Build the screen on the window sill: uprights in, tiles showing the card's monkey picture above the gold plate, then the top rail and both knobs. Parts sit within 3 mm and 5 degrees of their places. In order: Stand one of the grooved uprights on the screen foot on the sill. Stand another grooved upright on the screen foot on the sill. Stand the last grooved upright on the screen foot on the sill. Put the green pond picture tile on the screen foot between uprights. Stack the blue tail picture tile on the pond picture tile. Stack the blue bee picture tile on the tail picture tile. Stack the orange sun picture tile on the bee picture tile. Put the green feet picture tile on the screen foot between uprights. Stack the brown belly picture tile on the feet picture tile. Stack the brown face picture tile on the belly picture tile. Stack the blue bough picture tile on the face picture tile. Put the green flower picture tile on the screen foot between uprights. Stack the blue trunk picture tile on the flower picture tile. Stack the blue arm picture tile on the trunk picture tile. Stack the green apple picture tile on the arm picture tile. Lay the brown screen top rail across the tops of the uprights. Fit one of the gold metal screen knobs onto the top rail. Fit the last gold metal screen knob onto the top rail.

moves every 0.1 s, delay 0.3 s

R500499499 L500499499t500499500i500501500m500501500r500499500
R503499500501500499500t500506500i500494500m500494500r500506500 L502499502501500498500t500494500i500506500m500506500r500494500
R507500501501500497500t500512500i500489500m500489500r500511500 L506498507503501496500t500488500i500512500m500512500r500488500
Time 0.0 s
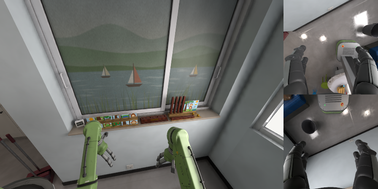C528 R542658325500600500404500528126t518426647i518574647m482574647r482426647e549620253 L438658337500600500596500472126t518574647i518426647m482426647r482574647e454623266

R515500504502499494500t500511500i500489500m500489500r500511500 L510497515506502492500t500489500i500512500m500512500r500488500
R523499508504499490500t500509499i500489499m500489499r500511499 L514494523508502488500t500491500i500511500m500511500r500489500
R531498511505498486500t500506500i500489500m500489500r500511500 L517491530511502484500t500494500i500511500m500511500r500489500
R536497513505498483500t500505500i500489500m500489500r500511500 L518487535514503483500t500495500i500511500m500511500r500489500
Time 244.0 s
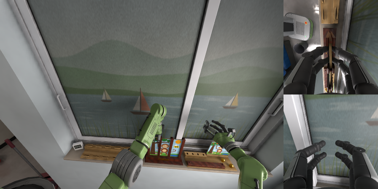C528 R613617368494500600600500506025t519479646i518520646m482520646r482480647e570640247 L524651367500600503507497600002t519507647i518490647m482492647r482509647e486609300

Lm500508497
Lm500507497
R499500499499499499500t500494500i500507500m500507500r500493500 Lt500497499i500504499m500504499r500497499
R499502498498498498500 Lt500500499i500500501m500500501r500499500
R500506497497497496500 L498495499t500501500i500499500m500499500r500501500
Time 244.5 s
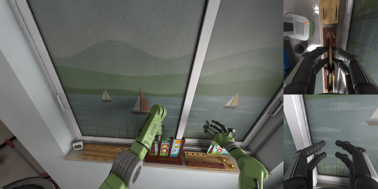C528 R613617368494500600600500506025t519479646i518520646m482520646r482480647e570640248 L524652367500600504507497600002t519507648i518490647m482491647r482509647e486609300

R501510496495495494500 L498489499t500502500i500498500m500498500r500502500
R502514495492493491500 L496481499t500502500i500498499m500498499r500502500
R502518494490491489500 L491474499t500503500i500497500m500497500r500503500
R503519494489490488500 L482474500501500499500t500508499i500493499m500493499r500508500
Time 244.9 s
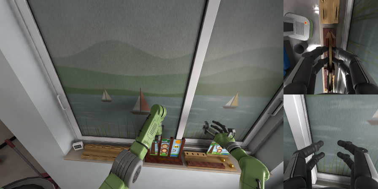C528 R613620367491504600600496509037t519474646i518526646m482526646r482473647e572640248 L524651367500600503507497600005t519509648i518488648m482490648r482511647e486608300

R502520494489490488500 L471478501502500499500t500512499i500488499m500488499r500513499
R502520494489490488500 L461487500502500500500t500511499i500490499
R501520494489490488500 L453494500502500500500i500494500r500506500
R502519493489490488500 L450501497504500500500
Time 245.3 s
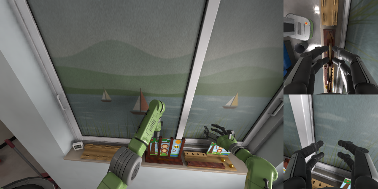C528 R614628365480520596596483523038t519473646i518527646m482527646r482473647e576637251 L519641367501600505507495600015t519515647i518484647m482485647r482515647e482603299

R502519493489491488500 L451506491506500500500
R503519494489491487500 L456510482508500500500
R503520494489490487500 L461513473510500499500
R502520494489490488500 L464516466513500499500
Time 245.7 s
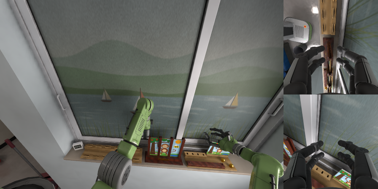C528 R616638362472538588587472540038t519473646i518527646m482527646r482473647e581634254 L501640366501599510507490599031t519523647i518476647m482477646r482524647e472607291

R502520494488491488500 L467518461514500500500
R502520494488491488500 L471518462513500500500
R502520495489490488500 L475516467511500500500
R502520496489490488500 L481512476508499500500
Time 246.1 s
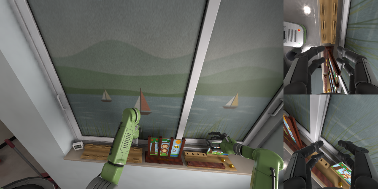C528 R617647360469556576574465557038t519473646i518527646m482527646r482473647e585630259 L485645356503596527507473596032t519524647i518476647m482477646r482524647e462622270

R502521496489490487500 L488508485505499500500
R502521495489491487500 L493504492502500500500
R502521495489491488500 L497502496
R502520495489491488500 L498501498500500500500
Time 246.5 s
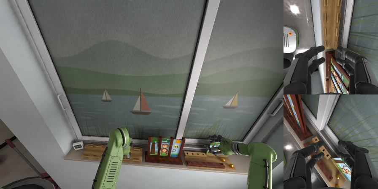C528 R619657358471575560556463574038t519473646i518527646m482527646r482473647e587627265 L475651344503591542506458591032t519524647i518476647m482476646r482524647e457630252

R501520494489490488500
R500520494489490487500
R501520494489490487500 Le502520511
R501520495489491488500
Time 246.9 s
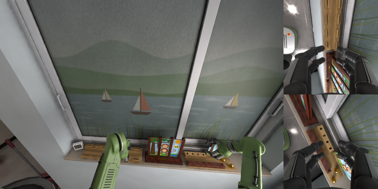C528 R620667355478587543539467586038t519473646i518527646m482527646r482473647e586625268 L475651343503591542507458590032t519524647i518476647m482476646r482524647e456631250

R501521495489491488500
R501523495490491488500
R501525495491491489500
R501527495493493491500
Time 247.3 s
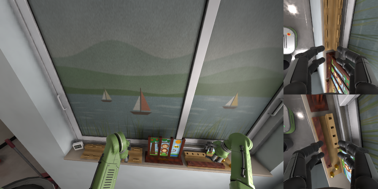C528 R621675353488595528523475594038t519473646i518527646m482527646r482473647e585625273 L475651343503591542507458590032t519524647i518476647m482476646r482524647e456631250

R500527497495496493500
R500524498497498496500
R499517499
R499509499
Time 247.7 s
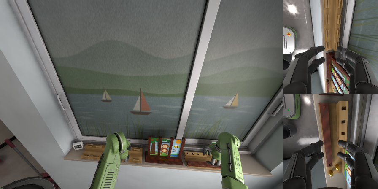C528 R622687351499599516509485598038t519473646i518527646m482527646r482473647e582627275 L475651343503591542507458591032t519524647i518476647m482476646r482524647e456631250

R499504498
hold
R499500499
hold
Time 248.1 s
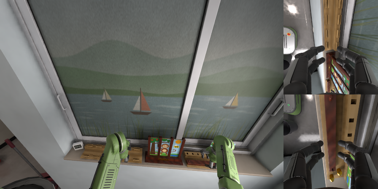C528 R622693351501599514508486599038t519473646i518527646m482527646r482473647e582628276 L475651343503591542507458591032t519524647i518476647m482476646r482524647e456631250

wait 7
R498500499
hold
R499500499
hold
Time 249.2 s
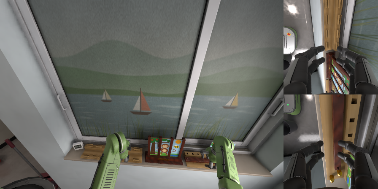C528 R622694351501599514508486599038t519473646i518527646m482527646r482473647e582628276 L475651343503591542507458591032t519524647i518476647m482476646r482524647e456631250

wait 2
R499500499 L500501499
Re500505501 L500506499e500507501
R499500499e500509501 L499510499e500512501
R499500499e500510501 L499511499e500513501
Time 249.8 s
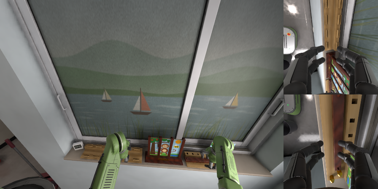C528 R622694351501599514508486599038t519473646i518527646m482527646r482473647e582628276 L475652343503591542507458591032t519524647i518476647m482476646r482524647e456631250

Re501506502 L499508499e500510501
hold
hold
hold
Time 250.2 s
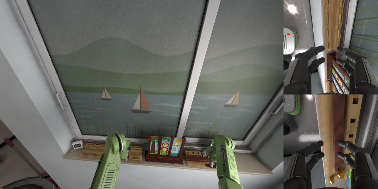C528 R622690351501599514508486599038t519473646i518527646m482527646r482473647e582628276 L475652343503591542507458591032t519524647i518476647m482476646r482524647e456631250

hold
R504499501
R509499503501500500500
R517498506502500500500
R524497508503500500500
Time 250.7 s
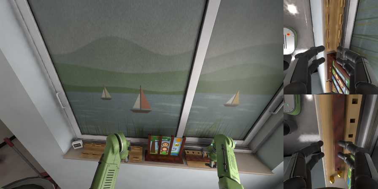C528 R622690351501599514508486599038t519473646i518527646m482527646r482473647e582627276 L475652343503591542507458590032t519524647i518476647m482476646r482524647e456631250

R527496510504500499500
R525497509503500499500
R518498506502500499500
R511497503
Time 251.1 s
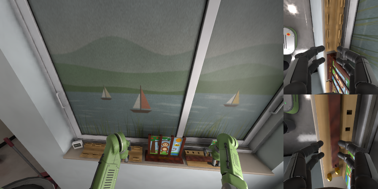C528 R630689355501599517508483598038t519473646i518527646m482527646r482473647e588622280 L475652343503591542507458591032t519524647i518476647m482476646r482524647e456631250

R504498501
R501498500501500500500
hold
hold
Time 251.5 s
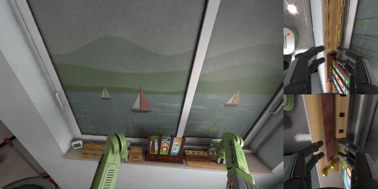C528 R637689357502598519507481598038t519473646i518527646m482526646r482473647e592617282 L475652343503591542507458591032t519524647i518476647m482476646r482524647e456631250

hold
Rm500502501
hold
Ri500500501
hold
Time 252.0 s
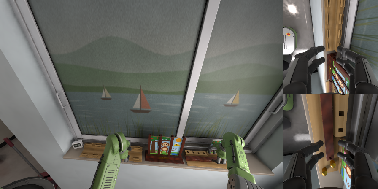C528 R637689358501598520507480598038t519473646i518527647m482527647r482473647e592618282 L475652343503591542507458591032t519524647i518476647m482476646r482524647e456631251

hold
R499503499
R499508499500499500500
R498515498m500501499
R498517498500498500500
R498515498
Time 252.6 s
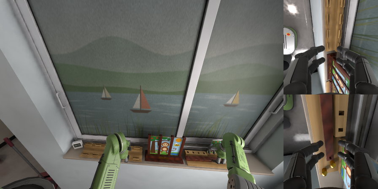C528 R637691358501598520507480598038t519473646i518527647m482527647r482473647e592618283 L475652343503591542507458590032t519524647i518476647m482476646r482524647e456631251

R500509499
R499505499
hold
hold
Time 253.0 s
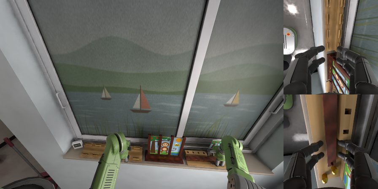C528 R637697357501598520505480598038t519473646i518527647m482527646r482473647e593618283 L475652343503591542507458591032t519524647i518476647m482476646r482524647e456631250

hold
Rt500505500i500494499m500495500r500506500
R498500499t500510500m500490500r500510500
Rt500504500i500494499r500505500
Rt500504500i500495500m500496500r500505500
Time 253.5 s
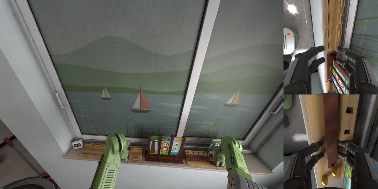C528 R637697357501598520505480598033t519476646i518525647m482525646r482475647e593617283 L475652343503591542507458591032t519524647i518476647m482476646r482524647e456631251

R499499498t500504499i500493498m500494498r500507498
Rt500513495i500482493m500482493r500520492
Rt500521491i500471486m500471486r500530485
Rt500522490i500469485m500469485r500532484
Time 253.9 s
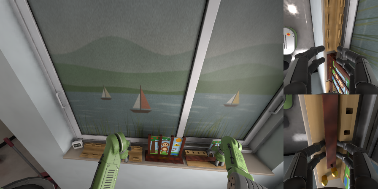C528 R637698357501598520505480598026t519480646i518522647m482521647r482479647e593617283 L475652343503591542507458591032t519524647i518476647m482476646r482524647e456631250

Ri500470486
hold
R499495499
R499490499
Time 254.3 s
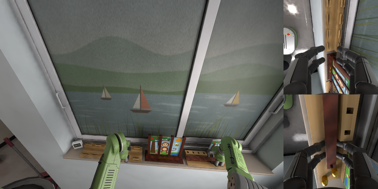C528 R637698357501598520505480598023t519481646i518520645m482520645r482481646e593617283 L475652343503591542507458591032t519524647i518476647m482476646r482524647e456631250

R499482498
R498475498
R498465496
R498456495499500500500
R498450493498501500500
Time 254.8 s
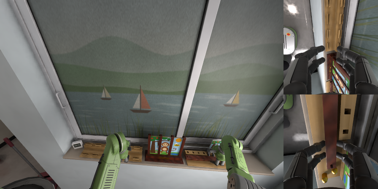C528 R637693357501598520505480598023t519481646i518520645m482520645r482481646e592618282 L475652343503591542507458591032t519524647i518476647m482476646r482524647e456631250

R497447492498501501500
R497445491498500501500
R497444490498500501500
R497444490497501501500
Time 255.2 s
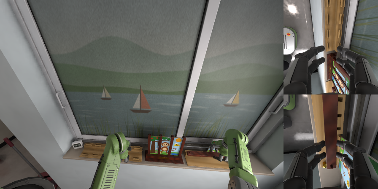C528 R637672355502598518506481598023t519481646i518520645m482520645r482481646e591616280 L475652343503591542507458591032t519524647i518476647m482476646r482524647e456631250

R496445490e503474505
R492448492498500501500
R486455493498500501500
R474466496
